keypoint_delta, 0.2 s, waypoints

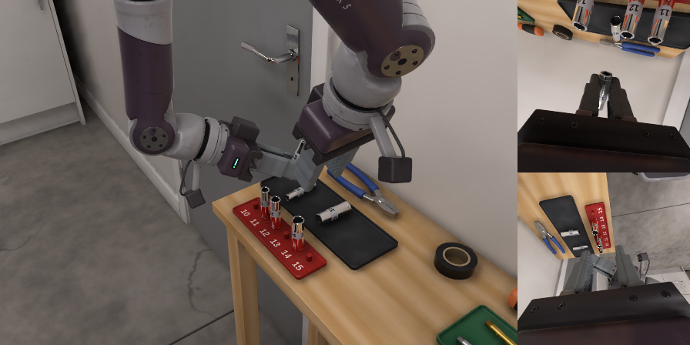R 64 378 509, -20 92 34, -83 3 -55, 36. L 34 471 649, 86 47 20, -28 11 95, 17. Camera 607, -2 60 80, 100 3 0

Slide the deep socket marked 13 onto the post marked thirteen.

R491500520499500498499500498 L486511497524465471511469504
